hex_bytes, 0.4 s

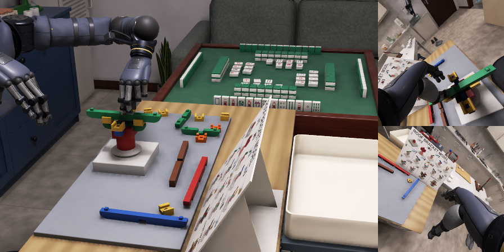R -347 413 1001, 0 100 0, 96 0 -28, 96, tips 15 -12 123, 21 106 124, 4 106 125, -13 107 122, -28 104 102. L -171 554 1363, -3 100 -6, 23 6 97, 28, tips 14 -26 124, 23 -68 125, 6 -69 125, -10 -42 59, -22 -40 54. Camera 743, -1 41 91, 100 2 0

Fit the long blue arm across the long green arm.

8008008008008008000008008008008008008008008008008008008008008008006B54109257F57F780FB1680080080080080080080D80380080181A82B7FB80F829
